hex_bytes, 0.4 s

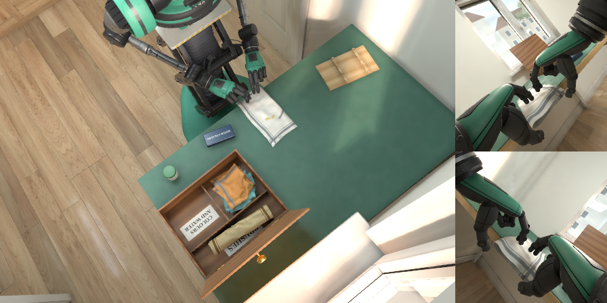R -113 1392 729, 53 80 -28, 72 -59 -36, 65, tips 15 7 124, 24 87 126, 6 87 125, -10 40 66, -21 39 60. L -55 1393 784, 11 81 -58, -12 59 80, 65, tips 15 -7 124, 24 -87 126, 7 -87 126, -10 -40 66, -22 -39 59. Base. Camera 2203, -11 93 34, 99 12 0

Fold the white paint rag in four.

7D181B8B38008008004BB8008008008008008008008008008008008008008008007B07CC8AB8008008004B7800800800800800800800800800800800800800800800800800800
